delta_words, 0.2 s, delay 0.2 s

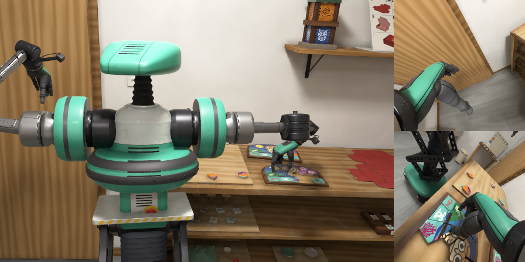R 396 636 1341, -4 100 -3, -99 -4 -15, 29, tips 15 16 124, 15 77 126, 6 44 72, -10 41 63, -21 40 56. L -580 353 1312, 0 100 1, 16 1 -99, 96, tips 15 12 123, 21 -106 124, 4 -106 125, -13 -107 122, -28 -104 102. Base. Camera 681, 2 33 94, 100 -5 0

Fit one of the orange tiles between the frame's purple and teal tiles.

R up 4 tipaway 0 open 1t500500500i500500500m500500501r500500503l500500503 L right 0 B500500500
